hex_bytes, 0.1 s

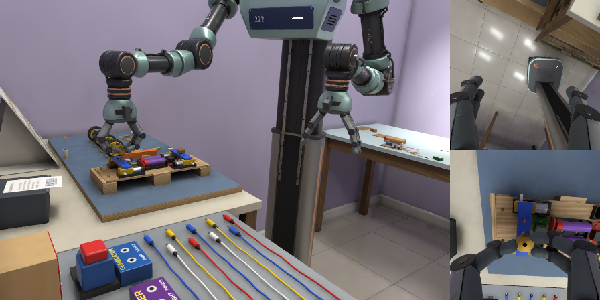R -272 273 923, 0 100 0, 75 0 66, 17, tips 0 -19 129, 12 15 131, -12 15 131. L 300 232 943, 0 100 0, -81 0 59, 126, tips 0 75 145, 12 -74 147, -12 -74 147. Base. Camera 379, 1 27 96, 100 -4 0

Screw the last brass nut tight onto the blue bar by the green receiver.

800800800800800800FAC800800800800800800800800800800800800800800800000800800800800800800800800800800800800
